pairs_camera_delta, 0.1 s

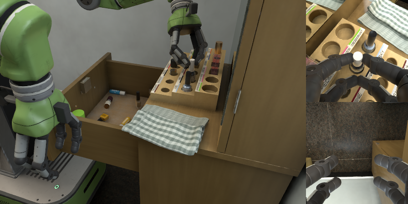R -187 107 468, -1 82 57, 30 -54 78, 50, tips 18 -33 147, 18 33 147, -18 33 147, -18 -33 147. L 104 -111 681, 14 99 -7, -98 12 -18, 7, tips 18 12 146, 18 -11 146, -18 -4 146, -18 6 146. Base. Camera 564, 1 -82 -57

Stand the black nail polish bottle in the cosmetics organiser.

R: position x=+0 y=+0 z=+0 grip=+1 thumb thumb_x=+0 thumb_y=-1 thumb_z=+0 index index_x=+0 index_y=+0 index_z=+0 middle middle_x=+0 middle_y=+0 middle_z=+0 ring ring_x=+0 ring_y=+0 ring_z=+0 | L: position x=+0 y=+5 z=+4 grip=-7 thumb thumb_x=+0 thumb_y=-19 thumb_z=-9 index index_x=+0 index_y=+27 index_z=-15 middle middle_x=+0 middle_y=+25 middle_z=-15 ring ring_x=+0 ring_y=-24 ring_z=-14 | base forward=+0 left=+0 turn_left=+0.0
